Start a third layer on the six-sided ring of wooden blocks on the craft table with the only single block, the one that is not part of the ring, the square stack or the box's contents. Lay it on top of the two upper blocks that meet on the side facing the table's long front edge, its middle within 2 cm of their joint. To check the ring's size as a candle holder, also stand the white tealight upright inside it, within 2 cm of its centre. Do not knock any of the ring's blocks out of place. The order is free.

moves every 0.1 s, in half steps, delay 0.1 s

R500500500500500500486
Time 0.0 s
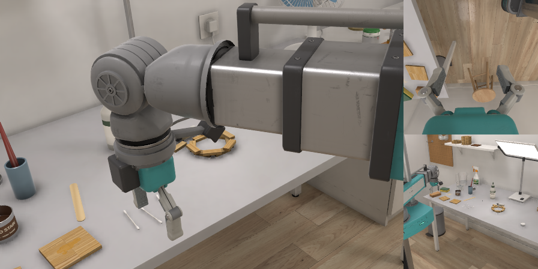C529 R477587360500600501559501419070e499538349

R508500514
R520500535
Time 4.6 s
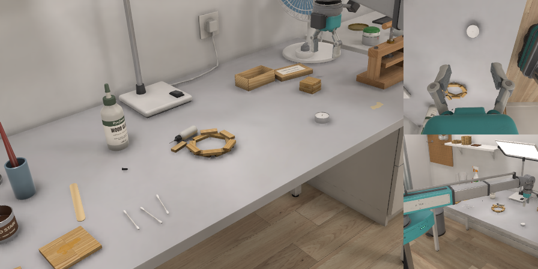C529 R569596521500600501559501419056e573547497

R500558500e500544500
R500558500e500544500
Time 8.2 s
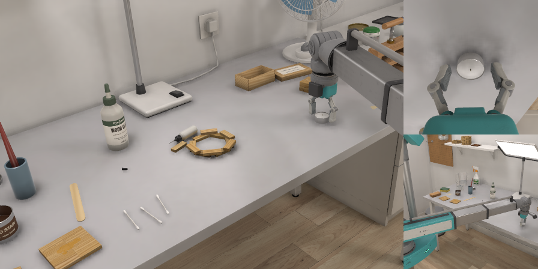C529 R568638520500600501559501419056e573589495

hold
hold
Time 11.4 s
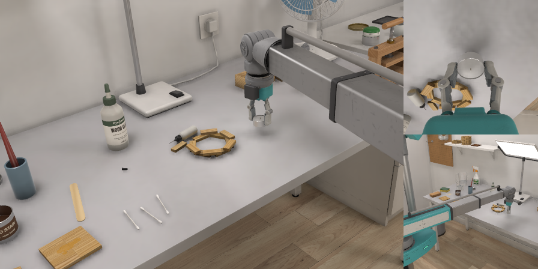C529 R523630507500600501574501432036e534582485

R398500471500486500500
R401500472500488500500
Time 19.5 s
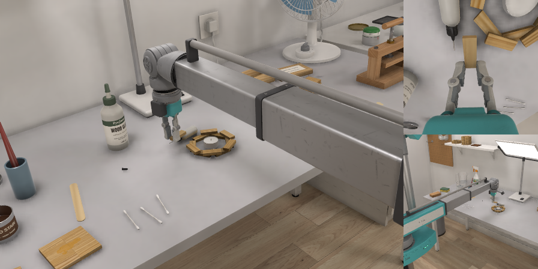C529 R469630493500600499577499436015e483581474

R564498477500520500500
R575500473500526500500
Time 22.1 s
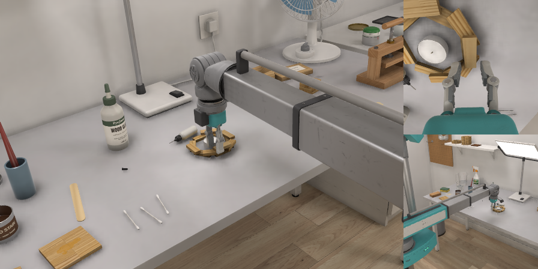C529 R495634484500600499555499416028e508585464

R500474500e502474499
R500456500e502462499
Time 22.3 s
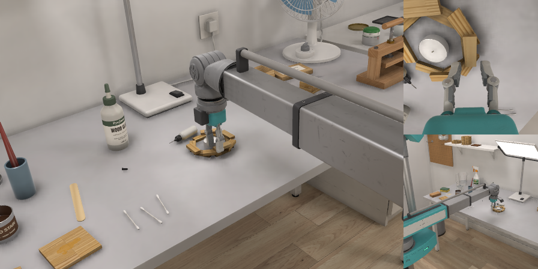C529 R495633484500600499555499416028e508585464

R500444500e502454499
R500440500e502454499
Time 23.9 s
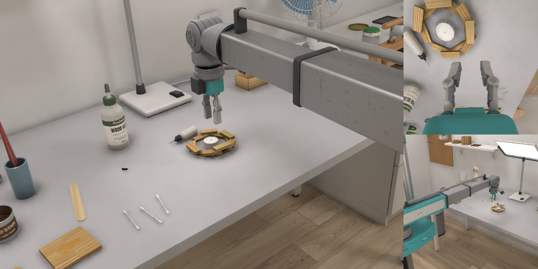C529 R495614484500600499555499416028e508565464

done
